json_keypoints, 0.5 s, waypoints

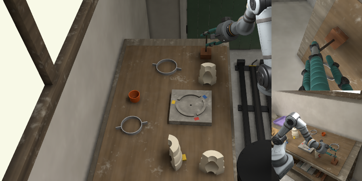R 423 -351 149, 53 -52 -67, -77 4 -64, 52. Base. Camera 493 1037 1290, 18 -65 -74, -98 -13 -12
{"arm": {"points": [359.0, -288.9, 229.5, 450.3, -352.4, 172.0, 395.4, -349.2, 126.0]}, "base": [0.0, 0.0, 0.000]}

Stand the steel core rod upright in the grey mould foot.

{"arm": {"points": [370.8, -299.7, 215.5, 446.7, -362.5, 145.2, 422.4, -361.0, 124.8]}, "base": [0.0, 0.8, 0.000]}
